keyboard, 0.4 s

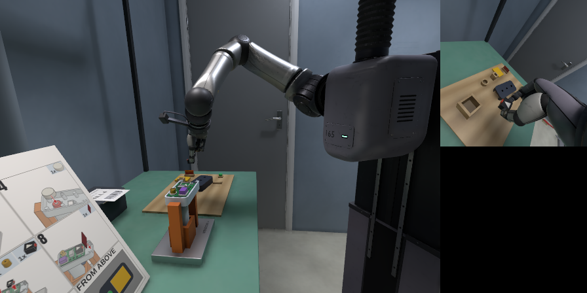R -92 169 633, -18 98 2, 5 -1 100, 9, tips 13 24 104, 13 51 106, 6 38 52, -9 36 46. Base. Camera 329, -1 21 98, 100 4 0

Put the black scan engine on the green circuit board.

> d1 r11 s29 e16 x9
